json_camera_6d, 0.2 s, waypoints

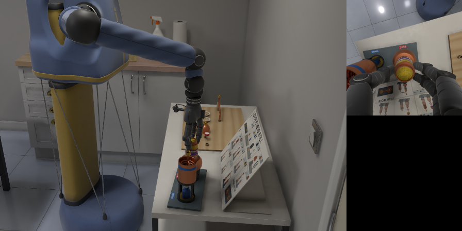R 77 110 1631, -2 90 44, 38 -40 84, 42, tips 0 -33 176, 15 31 178, -15 32 177. Base. Camera 994, 2 -90 -43
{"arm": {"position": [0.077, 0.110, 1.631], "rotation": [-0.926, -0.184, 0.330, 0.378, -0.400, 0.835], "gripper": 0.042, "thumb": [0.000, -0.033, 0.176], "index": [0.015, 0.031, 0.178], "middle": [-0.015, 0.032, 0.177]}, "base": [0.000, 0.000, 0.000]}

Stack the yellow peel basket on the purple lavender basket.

{"arm": {"position": [0.077, 0.113, 1.632], "rotation": [-0.925, -0.178, 0.334, 0.379, -0.393, 0.838], "gripper": 0.028, "thumb": [0.000, -0.020, 0.173], "index": [0.015, 0.021, 0.176], "middle": [-0.015, 0.022, 0.175]}, "base": [0.000, 0.001, 0.001]}
